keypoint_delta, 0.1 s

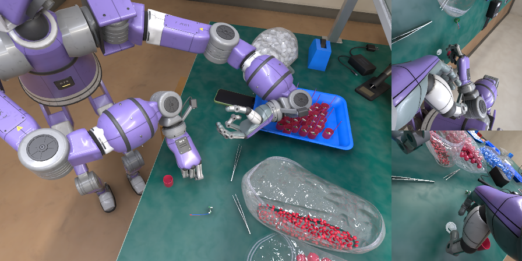R -11 680 371, 0 100 0, 48 0 -88, 21, tips 17 22 107, 16 72 108, 6 44 74, -10 40 66. L 85 532 447, -89 -45 -2, 39 -80 46, 37, tips 15 -21 124, 24 -73 125, 6 -73 125, -10 -40 66. Camera 1453, 1 80 61, 100 -1 0

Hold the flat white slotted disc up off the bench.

R500506500498500504502500496t500500500i500500500m500499500r500500500 L500500500502497502498504498t500500500i501499500m500500500r500500499
